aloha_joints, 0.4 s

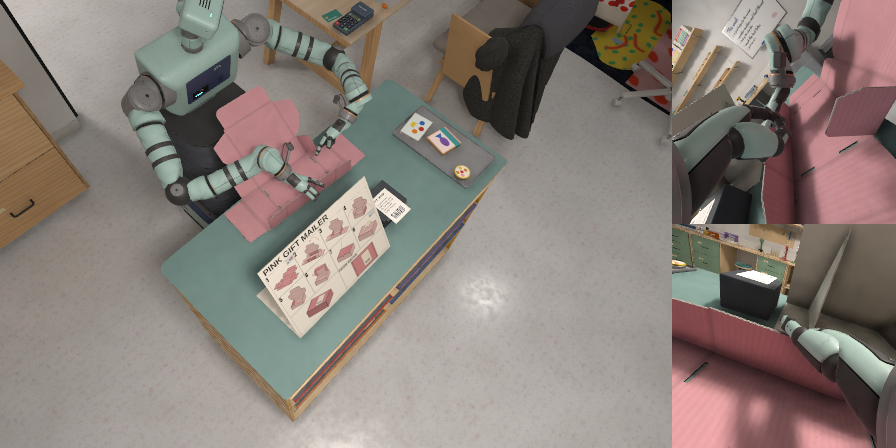R joints 71 36 -54 100 50 -80 117, 611 10 845, 17 49 -86, 98 -18 9, 0, tips 54 80 67, 19 68 88, 4 71 93. L joints 61 53 -27 90 130 -84 -22, 564 140 907, 5 -30 -95, -13 94 -31, 0, tips 28 -65 79, 24 -92 102, 4 -34 54. Torso joints 152. Base. Camera 1203 -600 2239, -28 36 -89, 73 68 5
[1.072, 0.920, -0.468, 1.575, 2.266, -1.460, -0.391, 0.00, 0.028, -0.065, 0.079, 0.024, -0.092, 0.102, 0.004, -0.034, 0.054, 1.245, 0.621, -0.945, 1.743, 0.867, -1.390, 2.049, 0.00, 0.054, 0.080, 0.067, 0.019, 0.068, 0.088, 0.004, 0.071, 0.093, 0.152, 0.000, 0.000, 0.000]

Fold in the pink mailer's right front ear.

[1.081, 0.916, -0.469, 1.547, 2.267, -1.468, -0.401, 0.00, 0.028, -0.065, 0.079, 0.024, -0.093, 0.102, 0.004, -0.034, 0.053, 1.228, 0.616, -0.946, 1.725, 0.856, -1.348, 2.042, 0.00, 0.053, 0.081, 0.066, 0.019, 0.068, 0.088, 0.005, 0.071, 0.093, 0.151, 0.000, 0.000, 0.000]
